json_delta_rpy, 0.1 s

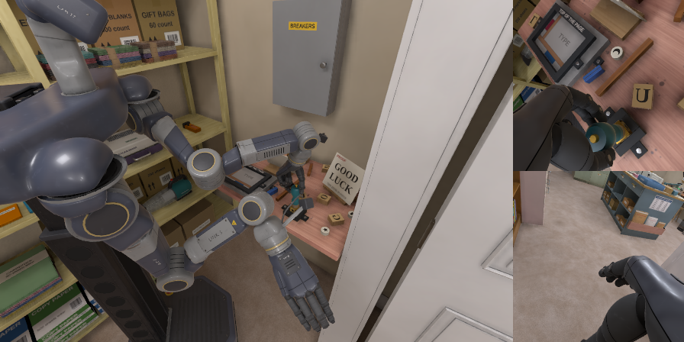R 461 -320 133, 33 -9 -94, 14 -98 14, 96, tips 15 -12 123, 21 106 124, 4 106 125, -13 107 122, -28 104 102. L 552 58 116, 16 -31 -94, 43 -83 35, 32, tips 16 -23 124, 24 -70 125, 6 -70 125, -10 -40 62, -21 -39 56. Base. Camera 304 -566 672, 14 80 -58, 98 -19 -4

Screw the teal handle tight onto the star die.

{"left": {"position": {"x": 0.4, "y": -0.4, "z": -0.5}, "rotation": {"roll": 0.0, "pitch": 0.0, "yaw": -10.9}, "grip": 0.18, "index": {"index_x": -0.1, "index_y": 1.0, "index_z": 0.3}, "ring": {"ring_x": 0.0, "ring_y": 0.1, "ring_z": -1.3}}}
